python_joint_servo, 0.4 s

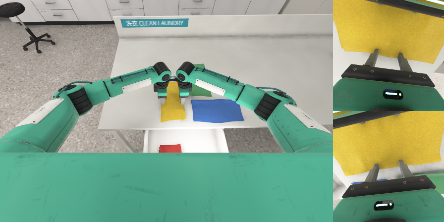R joints 55 23 -75 82 57 -86 -35, 600 -91 814, 0 -1 -100, 100 2 0, 59. L joints 58 15 -80 77 59 -84 -28, 598 23 815, 0 0 -100, -100 -2 0, 58. Torso joints 719. Base. Head 0 60. Camera 121 0 1493, 50 0 -87, 0 -100 0
right.servo_j([0.951, 0.395, -1.312, 1.433, 1.004, -1.493, -0.608])
right.gripper.move(0.059)
left.servo_j([1.004, 0.265, -1.392, 1.353, 1.030, -1.469, -0.484])
left.gripper.move(0.058)
torso.move(0.719)
base.move(0.000, 0.000, 0.000)
head.move(0.001, 1.049)

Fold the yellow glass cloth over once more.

right.servo_j([0.948, 0.394, -1.314, 1.426, 1.002, -1.488, -0.611])
right.gripper.move(0.056)
left.servo_j([1.001, 0.265, -1.394, 1.348, 1.029, -1.464, -0.487])
left.gripper.move(0.054)
head.move(0.001, 1.046)
